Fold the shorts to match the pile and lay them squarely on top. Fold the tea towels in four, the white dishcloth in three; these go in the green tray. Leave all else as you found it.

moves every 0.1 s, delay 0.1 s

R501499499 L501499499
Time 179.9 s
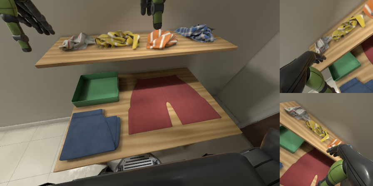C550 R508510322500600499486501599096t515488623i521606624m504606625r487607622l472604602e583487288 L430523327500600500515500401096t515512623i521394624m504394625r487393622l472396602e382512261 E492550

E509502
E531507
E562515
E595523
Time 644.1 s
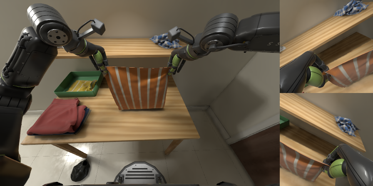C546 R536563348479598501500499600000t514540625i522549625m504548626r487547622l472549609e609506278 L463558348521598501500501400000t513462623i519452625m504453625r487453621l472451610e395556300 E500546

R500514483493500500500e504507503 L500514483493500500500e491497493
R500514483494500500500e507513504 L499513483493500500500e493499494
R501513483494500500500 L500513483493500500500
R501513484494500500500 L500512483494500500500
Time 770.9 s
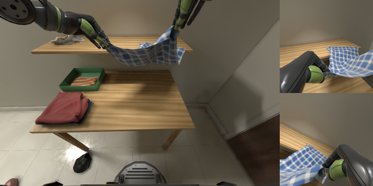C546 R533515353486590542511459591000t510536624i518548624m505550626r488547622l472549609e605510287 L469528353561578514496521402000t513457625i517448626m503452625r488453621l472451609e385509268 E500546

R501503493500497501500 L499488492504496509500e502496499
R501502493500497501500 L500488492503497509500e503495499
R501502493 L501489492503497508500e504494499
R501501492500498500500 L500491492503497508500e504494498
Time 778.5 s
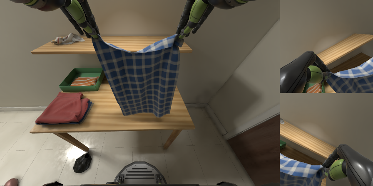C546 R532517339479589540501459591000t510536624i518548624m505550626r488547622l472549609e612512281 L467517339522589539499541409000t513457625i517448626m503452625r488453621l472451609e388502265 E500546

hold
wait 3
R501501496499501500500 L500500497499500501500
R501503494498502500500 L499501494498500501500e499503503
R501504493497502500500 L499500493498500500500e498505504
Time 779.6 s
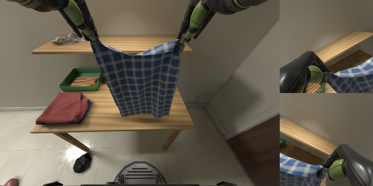C546 R533520335481591536505465593000t510536624i518548624m505550626r488547622l472549609e612512280 L466518335521591535499536407000t513457625i517448626m503452625r488453621l472451609e387505267 E500546

R502505491496503500500 L499501491496500500500e499503503
R501506491496503500500 L498501491496500500500
R501506491496503500500 L499501492496500500500
R502505492496503501500 L499501492497500500500
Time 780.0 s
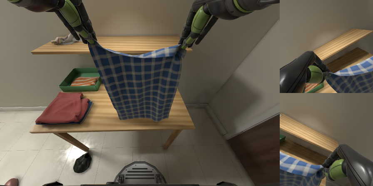C546 R534523331482593531510470595000t510536624i518548624m505550626r488547622l472549609e611511280 L465519331521593529499530404000t513457625i517448626m503452625r488453621l472451609e387506267 E500546

R502504493497502501500 L499501492497500500500
R502504493497502500500 L499501493497500501500
R502504494498502500500 L499500494498500501500
R501502496499501500500 L500500496498500500500
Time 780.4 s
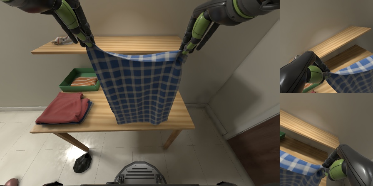C546 R535526328483595527513475596000t510536624i518548624m505550626r488547622l472549609e612511280 L465520329521595525499525403000t513457625i517448626m503452625r488453621l472451609e386506267 E500546

hold
hold
hold
hold
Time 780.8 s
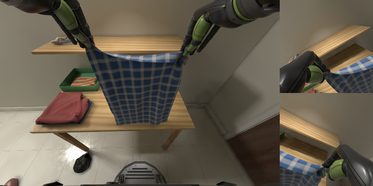C546 R535526328483595527514476596000t510536624i518548624m505550626r488547622l472549609e612511280 L465520328521595523499524403000t513457625i517448626m503452625r488453621l472451609e386506267 E500546

hold
hold
hold
hold
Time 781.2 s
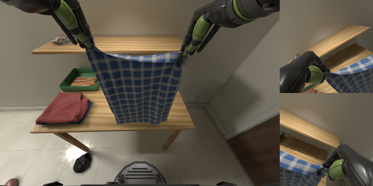C546 R535526328483595527514476596000t510536624i518548624m505550626r488547622l472549609e612511280 L465520328521595523499524403000t513457625i517448626m503452625r488453621l472451609e386506267 E500546

hold
hold
hold
hold
hold
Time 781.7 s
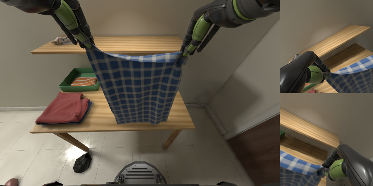C546 R535526328483595527514476596000t510536624i518548624m505550626r488547622l472549609e612511280 L465520328521595523499524403000t513457625i517448626m503452625r488453621l472451609e386506267 E500546

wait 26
R500504503 L500503503501500500500
R500508508 L500507508
R501510510501500500500 L499509510501500500500
R501510511 L499510510
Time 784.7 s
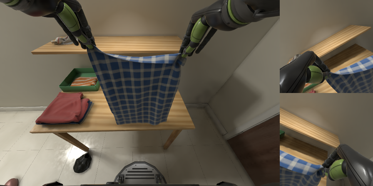C546 R535529331483595527514475596000t510536624i518548624m505550626r488547622l472549609e612513281 L465523331521595524499525403000t513457625i517448626m503452625r488453621l472451609e386507268 E500546

R501510510502501500500 L500510510501500500500
R501510510 L499509510502500500500
R501510510501500500500 L499509509
R500510510501500500500 L500510510501500500500
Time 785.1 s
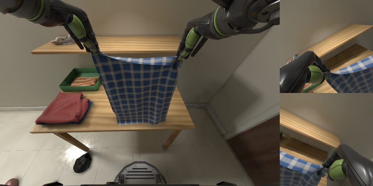C546 R535534336483594529514474595000t510536624i518548624m505550626r488547622l472549609e612516283 L464527336521594526499527404000t513457625i517448626m503452625r488453621l472451609e386509270 E500546

R500510510502500500500 L500510511501500500500
R501511511 L500511511502500500500
R501511512502500500500 L500511511e500502503
R500511512 L501511512502500500500
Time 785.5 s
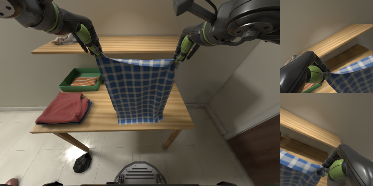C546 R536539341483594530514472595000t510536624i518548624m505550626r488547622l472549609e613519285 L464532341521594528499528404000t513457625i517448626m503452625r488453621l472451609e386511272 E500546

R500511512502500500500 L500511512
R500512514 L500512513501500500500
R500512514502500500500 L500512514502500500500
R500512514 L500513514502500500500
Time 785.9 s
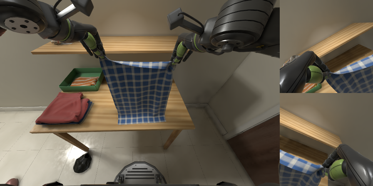C546 R536544347484593532514470594000t510536624i518548624m505550626r488547622l472549609e613521287 L464537347521593529499530405000t513457625i517448626m503452625r488453621l472451609e386512275 E500546

R500513514502500500500 L501513514502500500500
R500513515 L500513514502500500500
R500513515502500500500 L500514514502500500500
R500514515 L500514515502500500500
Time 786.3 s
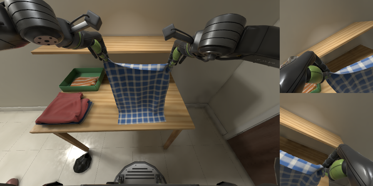C546 R536551355484592535514467593000t510536624i518548624m505550626r488547622l472549609e612526290 L464545354521593532499533405000t513457625i517448626m503452625r488453621l472451609e387516279 E500546

R500514515502500499500 L500514515e503504508
R501514515 L500514515501500500500e503503507
R500514514501500500500e497505505 L500514514
R500514514501500500500 L501514514502500500500
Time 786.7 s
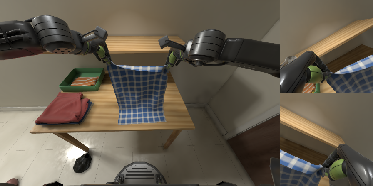C546 R536558362485592536514466593000t510536624i518548624m505550626r488547622l472549609e611529292 L464551362521592533499534406000t513457625i517448626m503452625r488453621l472451609e388518283 E500546

R500513515502500500500 L500514515
R500514515 L500514515
R500515514 L500514514501500499500
R500514514501500500500 L500514514
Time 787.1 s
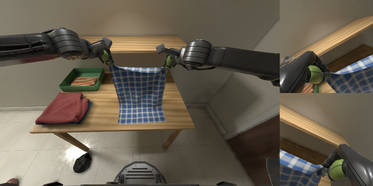C546 R536565369485591538513464592000t510536624i518548624m505550626r488547622l472549609e609532295 L465558369521591535499536407000t513457625i517448626m503452625r488453621l472451609e390521287 E500546

R501513514 L500514513501500500500
R501513513501500501500 L500513513
R500513513 L500513513501499500500
R500513513501500500500 L500513513e506505509
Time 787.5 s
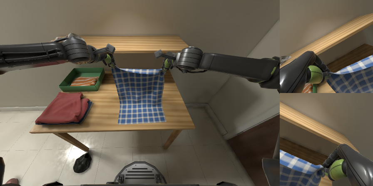C546 R536571375484591539514463592000t510536624i518548624m505550626r488547622l472549609e608536298 L465565375521591535499536407000t513457625i517448626m503452625r488453621l472451609e392525291 E500546

R500512512 L501512512501500500500e506504508
R500511512 L501511512e505505508
R500511512 L500511512
R500511511 L500511511
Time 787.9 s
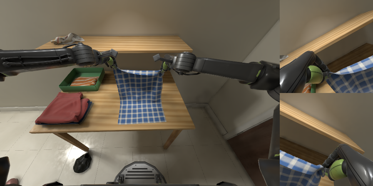C546 R536577381484591539513463592000t510536624i518548624m505550626r488547622l472549609e606539300 L465571381521591536499537407000t513457625i517448626m503452625r488453621l472451609e394527295 E500546

R500511510 L500511510
R500511510 L500510510
R500510510 L500510510
R500510510 L500510510
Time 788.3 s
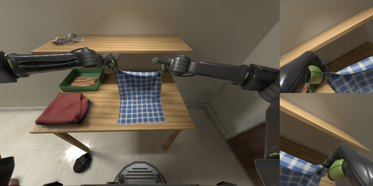C546 R536583386484591539513463592000t510536624i518548624m505550626r488547622l472549609e603542302 L465576387521591536499537407000t513457625i517448626m503452625r488453621l472451609e396530298 E500546

R501509510 L500510509
R501509510 L500509509
R500509509 L500509509
R500508508 L500508509
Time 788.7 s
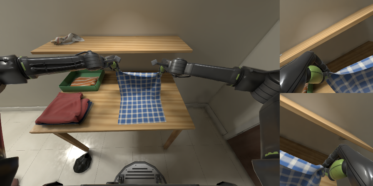C546 R536588391484591539513463592000t510536624i518548624m505550626r488547622l472549609e601545304 L465581391521591536499537407000t513457625i517448626m503452625r488453621l472451609e398533300 E500546

R500505504 L500505505
hold
R500498499
hold
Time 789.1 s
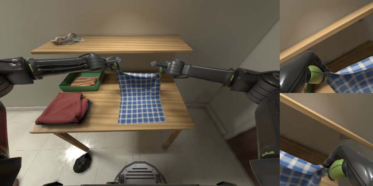C546 R536590393484591539513463592000t510536624i518548624m505550626r488547622l472549609e600546304 L465583393521591536499537407000t513457625i517448626m503452625r488453621l472451609e399534301 E500546

hold
hold
hold
R499499499
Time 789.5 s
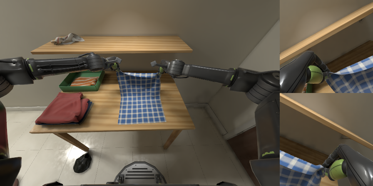C546 R536590393485591539513463592000t510536624i518548624m505550626r488547622l472549609e600546305 L465583393521591536499537407000t513457625i517448626m503452625r488453621l472451609e399534301 E500546

hold
hold
hold
hold
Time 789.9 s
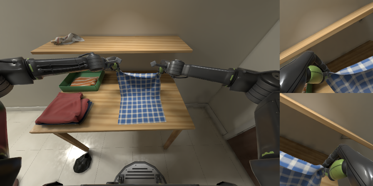C546 R536590393485591539513463592000t510536624i518548624m505550626r488547622l472549609e600546305 L465583393521591536499537407000t513457625i517448626m503452625r488453621l472451609e399534301 E500546

hold
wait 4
R501502496499500500500 L501503495e501499500
R501506494 L501507491499499500500
R501508493498499500500 L501508490
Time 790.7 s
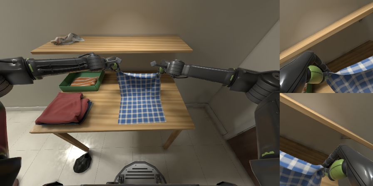C546 R536591392485591538513464592000t510536624i518548624m505550626r488547622l472549609e601546304 L465584392521591536499537407000t513457625i517448626m503452625r488453621l472451609e399533301 E500546

R501509492497499500500 L501509490499499500500
R501509492497499500500e500499500 L501510489499499501500
R501509492498499500500 L501510489498499501500
R501508492498499500500 L501509489
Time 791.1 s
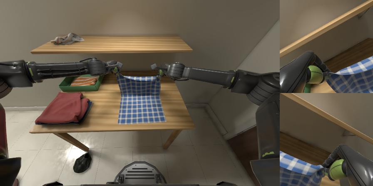C546 R536595389484592535512467594000t510536624i518548624m505550626r488547622l472549609e602546304 L465589388520592535501535406000t514457625i517448626m503452625r488453621l472451609e398535300 E500546

R502509491497499500500 L501509489498500500500
R501509491497499500500 L501510488498499500500
R501509491497499500500 L501511487
R501510491497499500500 L501510487499499501500
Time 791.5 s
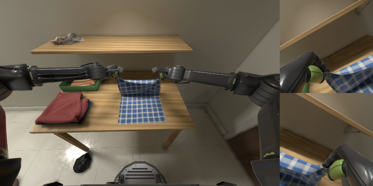C546 R536599386483594531511471595000t510536624i518548624m505550626r488547622l472549609e603548303 L466594383519593533502533406000t514457625i517448626m503452625r488453621l472451609e396538300 E500546

R501510490497499500500 L501510487498499501500
R501510489497499500500 L502511487497499500500
R501510489497499500500 L501512486497500500500e500500500
R501510490497500500500 L501511486497500500500e498502499
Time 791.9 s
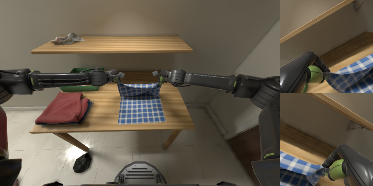C546 R537604382483595526509475596000t510536624i518548624m505550626r488547622l472549609e605549302 L466599378518594530503530405000t514457625i517448626m503452625r488453621l472451609e396539300 E500546

R501510489497500500500 L501510486497500500500e498503499
R501511488497500500500 L501512485497500500500
R502511488497500500500 L501511484497500500500
R502510488497500500500 L502512484497500500500
